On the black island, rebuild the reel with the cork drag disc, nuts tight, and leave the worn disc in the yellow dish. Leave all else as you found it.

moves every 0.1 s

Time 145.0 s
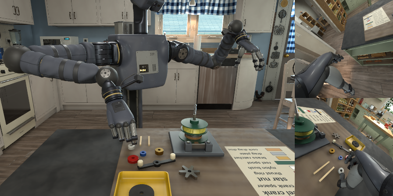C516 R487578392516598506534500406020t517522606i517571608m506543574r490540566l479539559e391517423 L625534500500600500450500586096t515512623i521394624m504394625r487393622l472396602e612537583

R500501500
R500500500
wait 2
R500510500
R500518500t500504500i500496500e504501496
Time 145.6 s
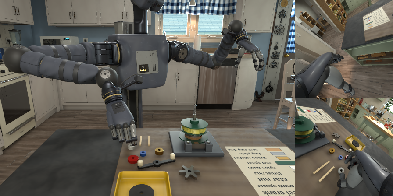C516 R487580392516598506534500406020t517522606i517571608m506543574r490540566l479539559e391517423 L625534501500600500450500586096t515512623i521394624m504394625r487393622l472396602e612537583

R500515500t500505500i500495500
R500506499i500495500
Ri501495500
Rt500502500i501495500
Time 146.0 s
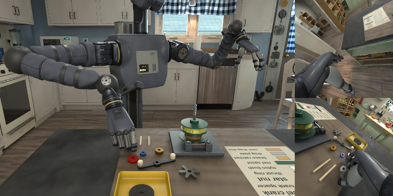C516 R487584392516598506534500406012t517527606i517566608m506543574r490540566l479539559e392517422 L625534501500600500450500586096t515512623i521394624m504394625r487393622l472396602e612537583

R500499500t500502500i500495500
R500498500t500503500i500495500
Rt500503500i500495500
Rt500501500i500499499
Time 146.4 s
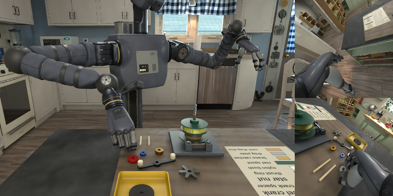C516 R487583392516598506534500406008t517529607i518561609m506543574r490540566l479539559e392517422 L625534501500600500450500586096t515512623i521394624m504394625r487393622l472396602e612537583

Rt501502499i501497498m500500499r500500499
Rt501504498i501495497m500500497r500500497l500500497
R500499500t500505497i501493497
R500492500m500500497r500500497
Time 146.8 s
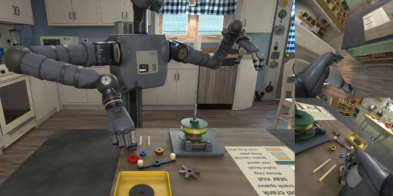C516 R487583392516598506534500406008t518530607i518561608m506543572r490540564l479539557e392517422 L625534501500600500450500586096t515512623i521394624m504394625r487393622l472396602e612537583

R502483501t500506497i502492496m500500497r500500497l501500498
R508471501m500500497l501501498
R515461502m500500497r500500497l501501498
R524459504500499500500m500500497r500500497l500500498
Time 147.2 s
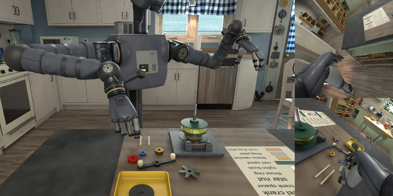C516 R490571392517598506534500406007t518530607i519561609m506543568r490540560l479540555e394514421 L625534501500600500450500586096t515512623i521394624m504394625r487393622l472396602e612537583

R530462505
R535465505m500500497r500501497l500500498e532480480
R539469505500499500500
R541472506
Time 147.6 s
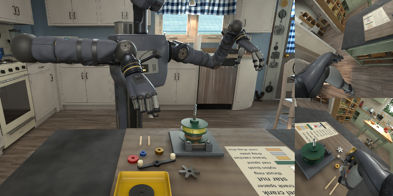C516 R505556394516598506535500406007t518530607i519561609m506543565r491541557l479540552e407507413 L625534501500600500450500586096t515512623i521394624m504394625r487393622l472396602e612537583

R543475506m500501498r499501499l500501499
R544478506500499500500
R545481507e546484489
R544487507m500501500r500502499l500501499e546486492
